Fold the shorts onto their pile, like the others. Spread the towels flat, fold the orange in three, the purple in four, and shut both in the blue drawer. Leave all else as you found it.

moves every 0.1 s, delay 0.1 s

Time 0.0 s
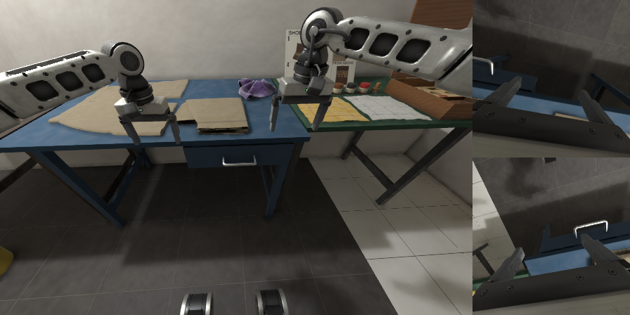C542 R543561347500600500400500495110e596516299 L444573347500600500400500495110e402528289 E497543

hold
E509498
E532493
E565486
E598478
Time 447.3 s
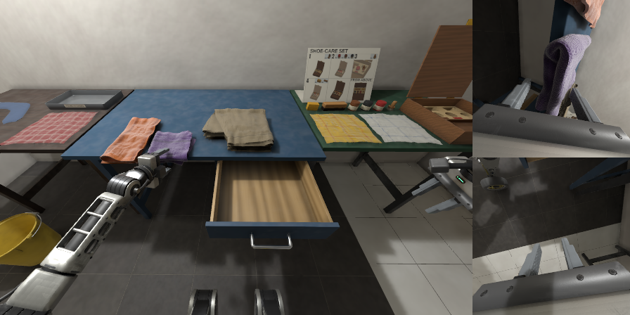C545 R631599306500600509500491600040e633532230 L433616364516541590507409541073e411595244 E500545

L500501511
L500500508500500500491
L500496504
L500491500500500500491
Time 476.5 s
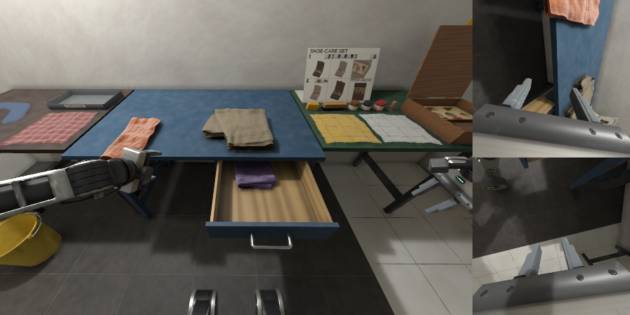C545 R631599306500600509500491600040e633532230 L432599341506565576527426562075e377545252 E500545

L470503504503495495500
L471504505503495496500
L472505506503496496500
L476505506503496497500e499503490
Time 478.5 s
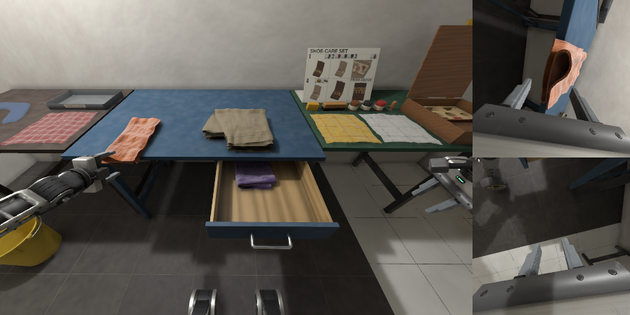C545 R631599306500600509500491600040e633532230 L386612355500547588500412547075e380561239 E500545

L500501502500500500503
L499502504500500500504
L498503506
L498504508
L498505510e504506509
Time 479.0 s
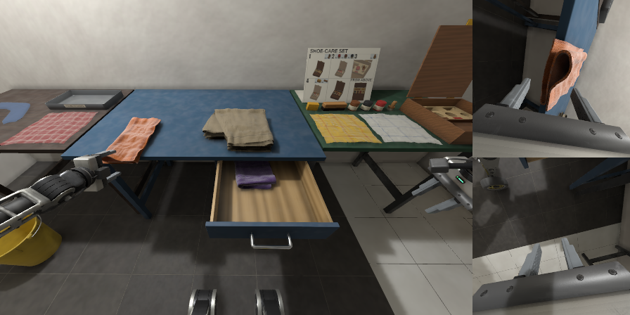C545 R631599306500600509500491600040e633532230 L386613356500547588500412547079e380562240 E500545

L498505511500500500503e504505510
L498505512e504504512
L499504513e504503513
L499503514e504502514
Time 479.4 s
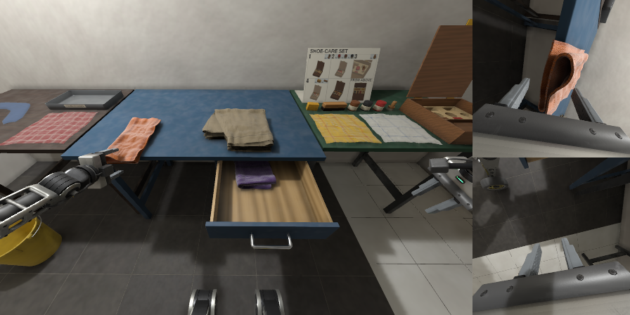C545 R631599306500600509500491600040e633532230 L385615362500547588500412547082e382564246 E500545

L500502514
L500503514
L500502514500500500497
L500500510
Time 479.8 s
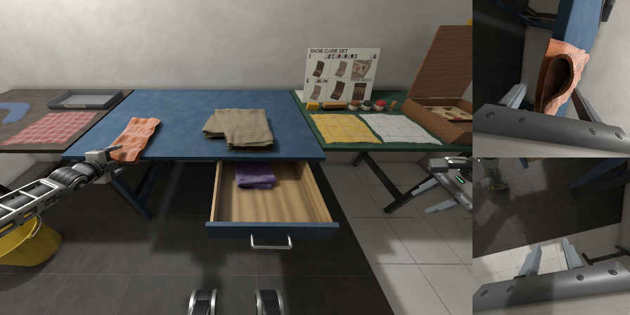C545 R631599306500600509500491600040e633532230 L385616368500547588500412547082e384565253 E500545

L500498505500500500487
L500493500
L499486498500500500487
L500484496
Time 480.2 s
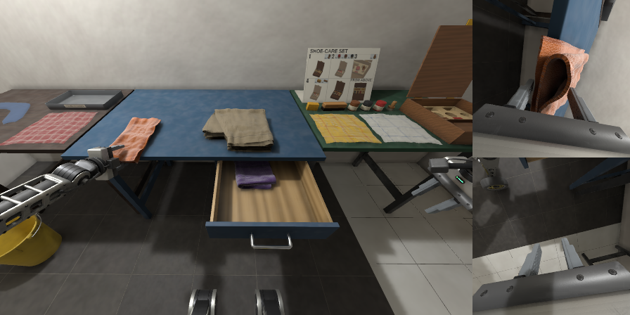C545 R631599306500600509500491600040e633532230 L385614370500547588500412547053e383563253 E500545

L500486496500500500494
L500489498
L500492501
L500495504
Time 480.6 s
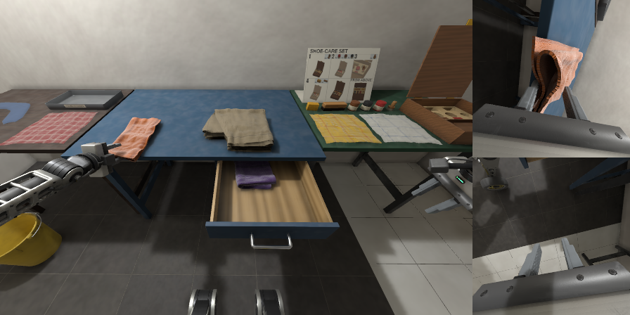C545 R631599306500600509500491600040e633532230 L385609369500547588500412547047e382561251 E500545

L500497505
hold
L500500501
hold
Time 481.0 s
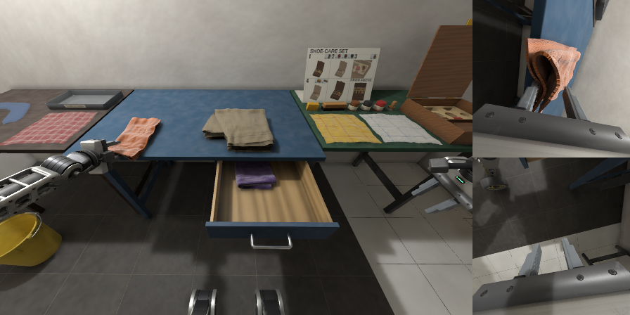C545 R631599306500600509500491600040e633532230 L385608370500547588500412547047e382561253 E500545

hold
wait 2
L500502499500500500489
L500504498500500500479
L500505498
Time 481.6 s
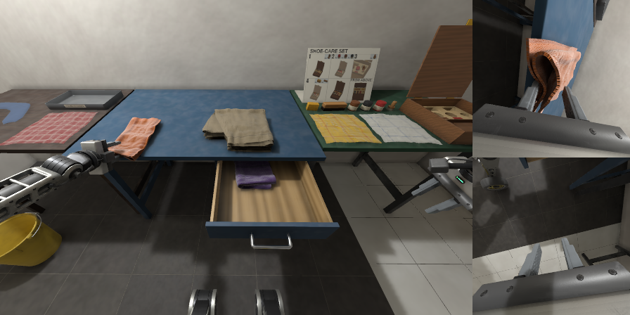C545 R631599306500600509500491600040e633532230 L385608370500547588500412547030e382561252 E500545

L500505498500500500490
L500506498
L500506497500500500493
L500505497
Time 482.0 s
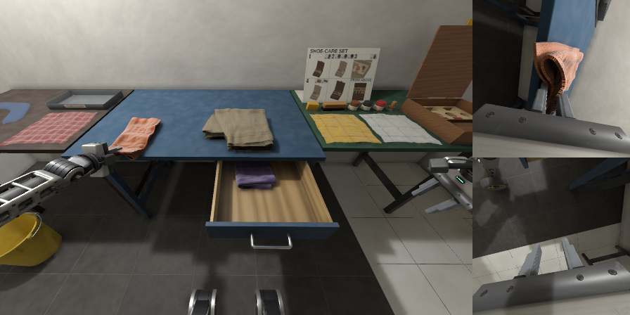C545 R631599306500600509500491600040e633532230 L385611369500547588500412547009e382562252 E500545

L500503498
L500502499
hold
L500501500500500500495
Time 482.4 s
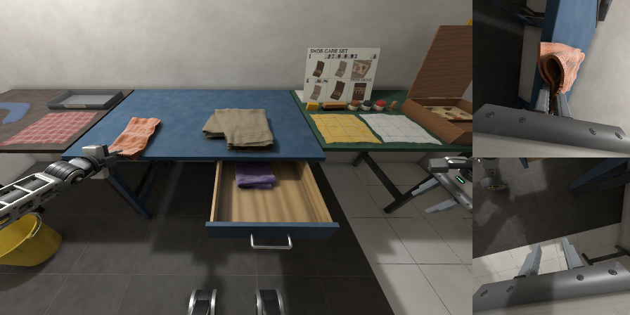C545 R631599306500600509500491600040e633532230 L385612368500547588500412547010e383563251 E500545

L500500500500500500495
hold
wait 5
L500497501499500500500
L501493503497500500500
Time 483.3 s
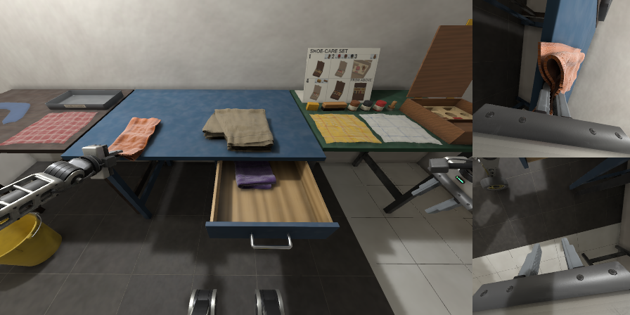C545 R631599306500600509500491600040e633532230 L385612368500547588500412547008e383562251 E500545

L501489504496500500500e495484507
L500485505495500500500e495482508
L499482506494500500500e496483509
L500480506493500500500
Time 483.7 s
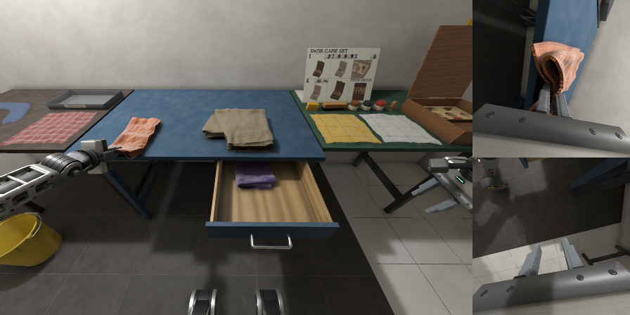C545 R631599306500600509500491600040e633532230 L385607370500551586500414551008e381558254 E500545

L500478506492500500500
L500478506492500500500
L500478507492500500500
L501478507493500500500
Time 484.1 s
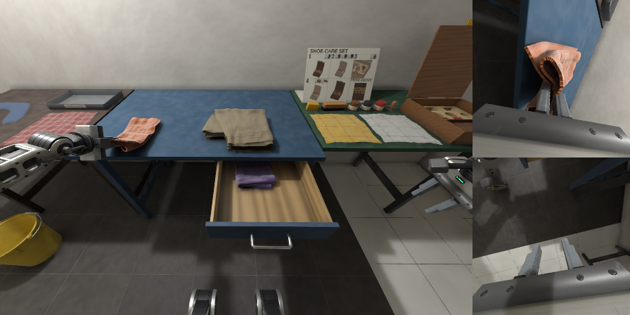C545 R631599306500600509500491600040e633532230 L385598372500560580500420560008e380552258 E500545

L501478508493500500500
L500478508493500500500
L501477508493500500500
L501477507493500500500
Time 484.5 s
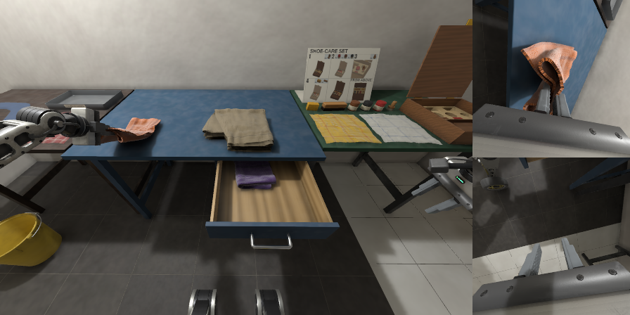C545 R631599306500600509500491600040e633532230 L385587376500569572500428569008e383549265 E500545

L501477506493500500500
L502478505493500500500
L502478504494500500500
L502478503494500500500
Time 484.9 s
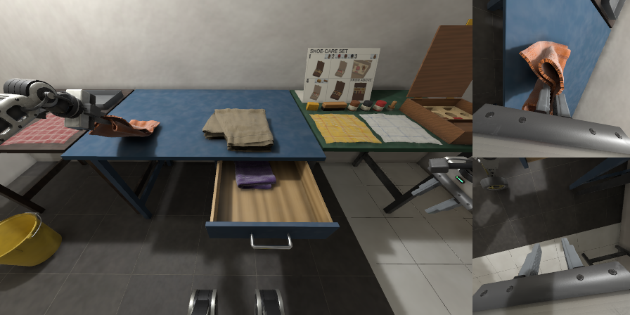C545 R631599306500600509500491600040e633532230 L386578379500576565500435576008e386546272 E500545

L502477501494500500500
L502477499494500500500
L503477499494501501500
L505478499494502501500
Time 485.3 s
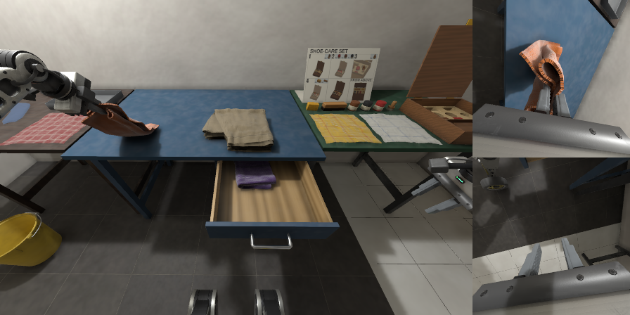C545 R631599306500600509500491600040e633532230 L386568379500581559500441581008e389541278 E500545

L506478498495503500500
L507477498495503500500
L508477498495504501500
L509478497494504501500
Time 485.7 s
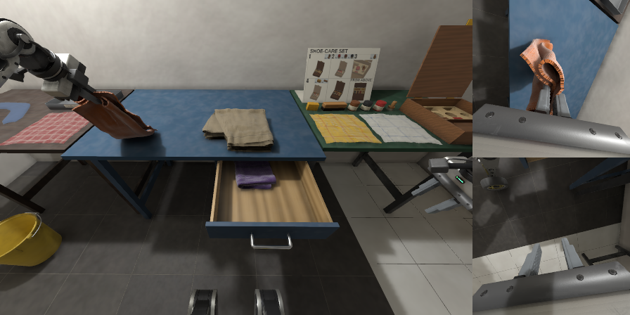C545 R631599306500600509500491600040e633532230 L389558378502585553504447585008e392536283 E500545

L509478496494505500500
L510477496495506500500
L509479496496505501500
L508482496497504501500
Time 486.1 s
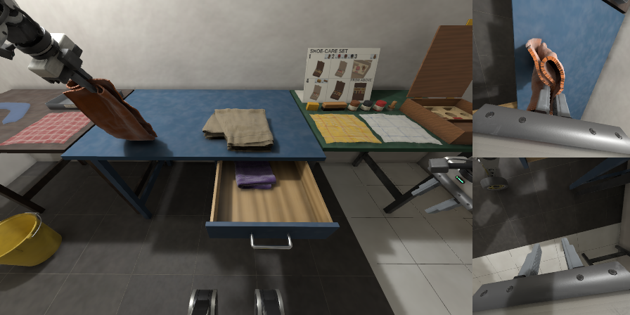C545 R631599306500600509500491600040e633532230 L393549377505588547510453588008e395531286 E500545

L506487497498504500500
L505491498498503500500
hold
hold
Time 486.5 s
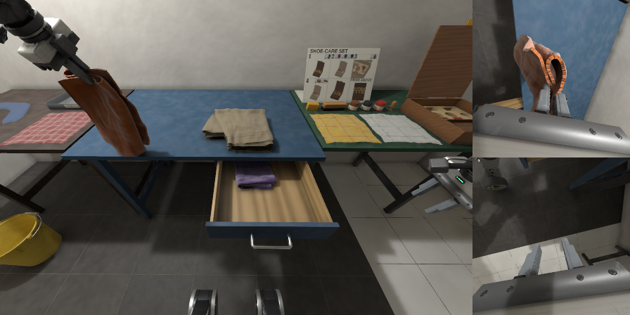C545 R631599306500600509500491600040e633532230 L396543376507590543515456589008e397527288 E500545

L500500499
hold
hold
hold
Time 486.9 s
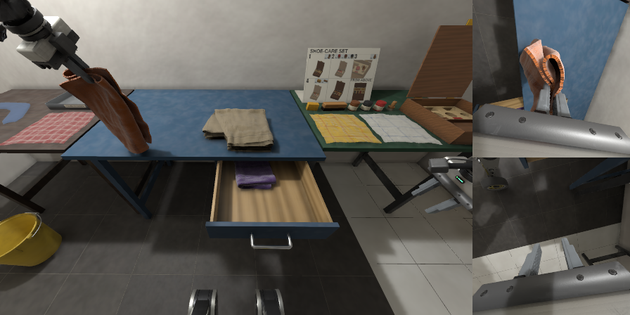C545 R631599306500600509500491600040e633532230 L396543375507590543515456589008e397527288 E500545

hold
hold
hold
hold
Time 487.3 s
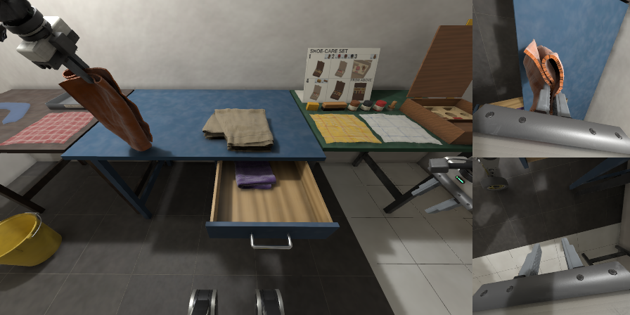C545 R631599306500600509500491600040e633532230 L396543375507590543515456589008e397527288 E500545

hold
L500500500500501500500
hold
hold
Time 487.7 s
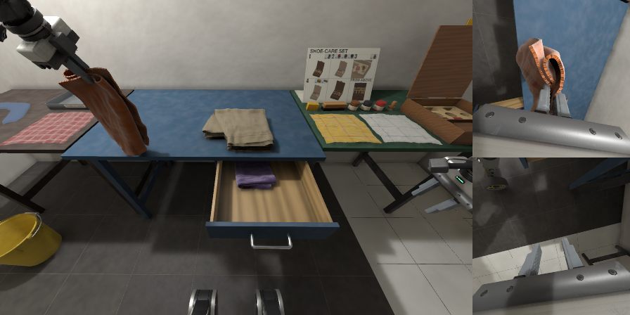C545 R631599306500600509500491600040e633532230 L396543376508590543516456589008e397527288 E500545

hold
hold
hold
hold
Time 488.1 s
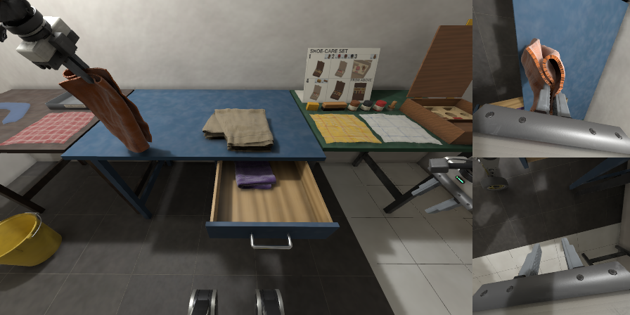C545 R631599306500600509500491600040e633532230 L396543376508590543516456589008e397527288 E500545

hold
hold
hold
hold
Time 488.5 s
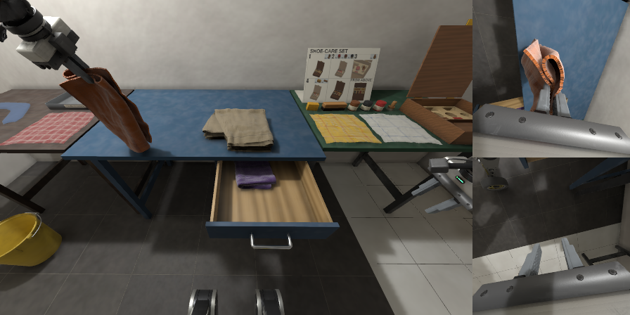C545 R631599306500600509500491600040e633532230 L396543376508590543516456589008e397527288 E500545

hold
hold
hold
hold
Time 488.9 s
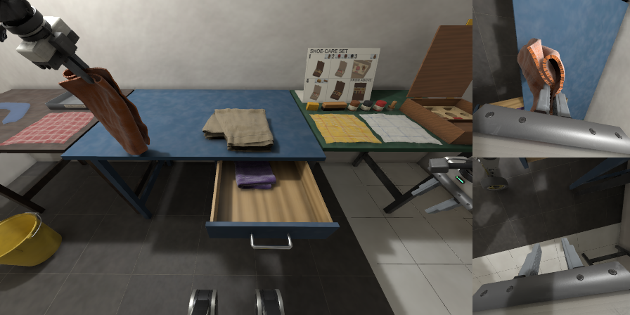C545 R631599306500600509500491600040e633532230 L396543376508590543516456589008e397527288 E500545

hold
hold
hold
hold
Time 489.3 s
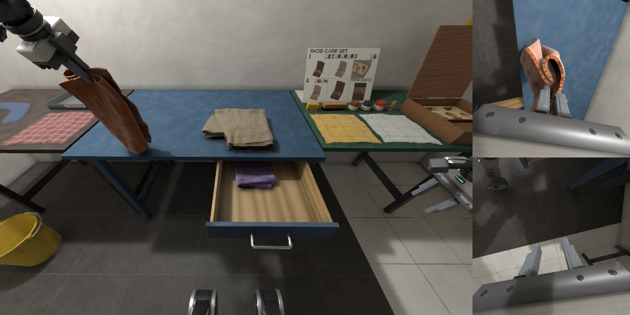C545 R631599306500600509500491600040e633532230 L396543376508590543516456589008e397527288 E500545

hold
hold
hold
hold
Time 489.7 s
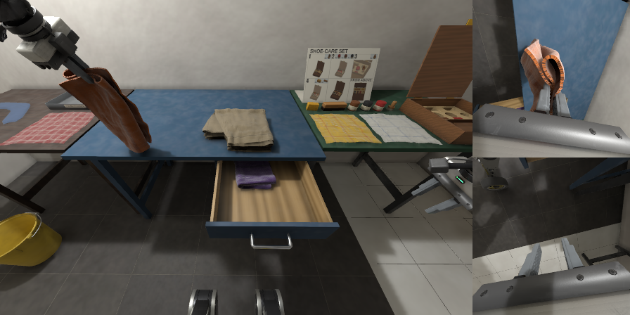C545 R631599306500600509500491600040e633532230 L396543376508590543516456589008e397527288 E500545

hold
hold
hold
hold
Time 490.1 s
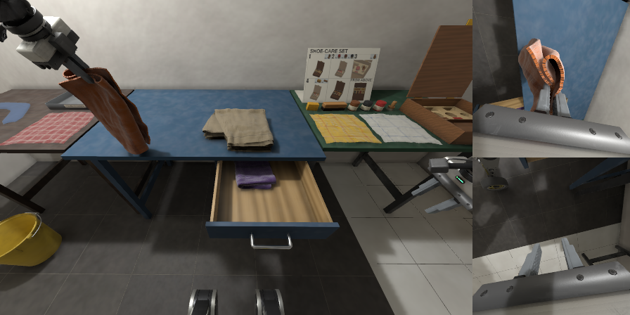C545 R631599306500600509500491600040e633532230 L396543376508590543516456589008e397527288 E500545

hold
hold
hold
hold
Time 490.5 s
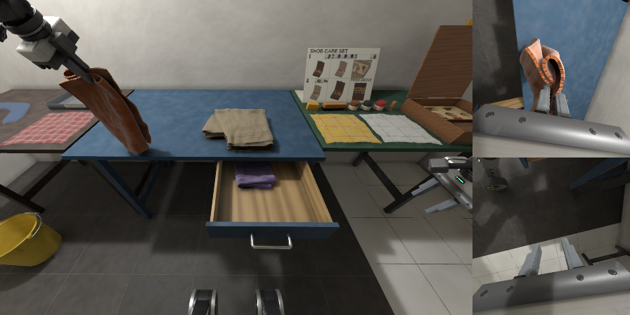C545 R631599306500600509500491600040e633532230 L396543376508590543516456589008e397527288 E500545

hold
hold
L505499497500502500500
L512498494500504500500
L519497490499506500500
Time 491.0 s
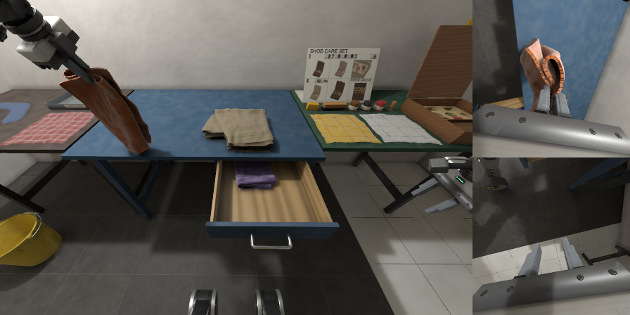C545 R631599306500600509500491600040e633532230 L397543375509590543517456588008e396527287 E500545

L525497487499509500500
L531497484500511500500
L534497482500512500500
L536497482500513499500
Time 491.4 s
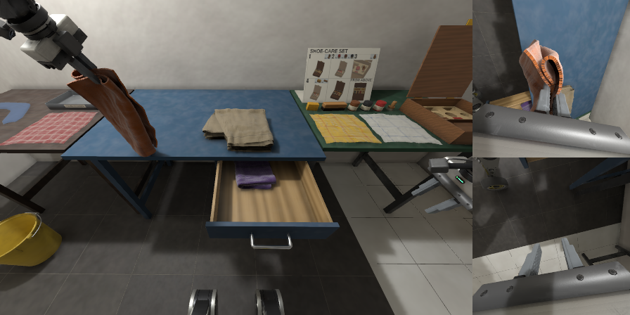C545 R631599306500600509500491600040e633532230 L409541369514590542529456585008e394530285 E500545

L537496482500513499500
L537497482500512499500
L537497483500512500500
L537497484501512500500
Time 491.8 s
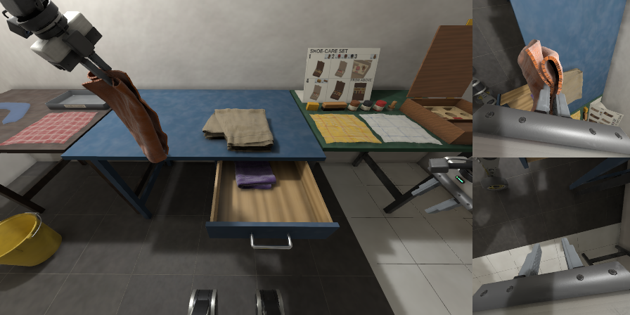C545 R631599306500600509500491600040e633532230 L425540361522590539543455579008e393532284 E500545

L537498484501512499500
L537499484501512499500
L537499485500512499500
L538499485501512500500
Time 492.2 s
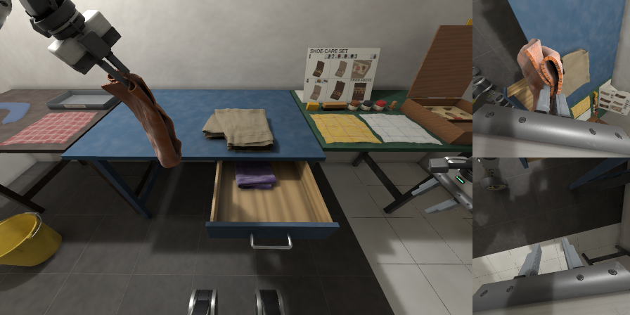C545 R631599306500600509500491600040e633532230 L441539354529589536555454569008e395533286 E500545

L537499486501512500500
L537500486501512499500
L538500486501512499500
L538500486501512500500
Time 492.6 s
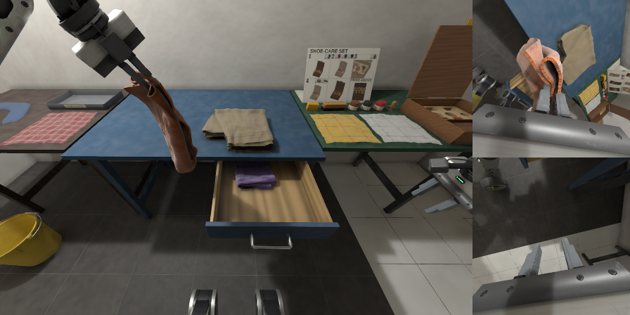C545 R631599306500600509500491600040e633532230 L457539348535588531566453558008e399534289 E500545

L538501486500513500500
L538502486500513499500
L538501486501513499500
L539501485501513499500
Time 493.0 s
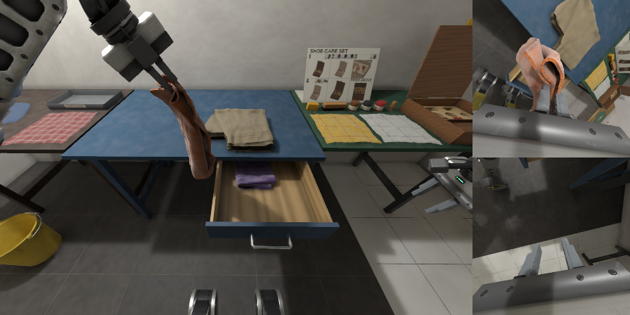C545 R631599306500600509500491600040e633532230 L473540342541588525575452545008e405535295 E500545

L539502486500513499500
L539503487500512499500
L538503488501512499500
L538502488501511498500
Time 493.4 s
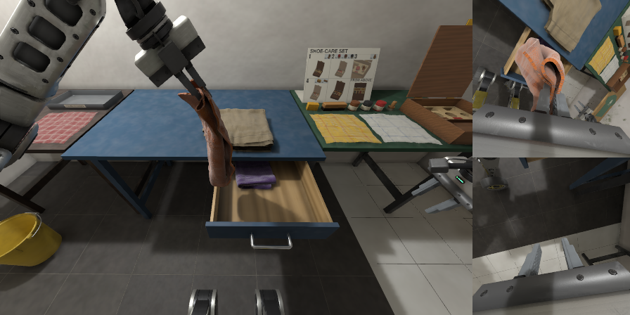C545 R631599306500600509500491600040e633532230 L490541336546587517582451531008e415535300 E500545

L539502488500511498500
L539503489500510498500
L538504490501510498500
L538503491501509498500
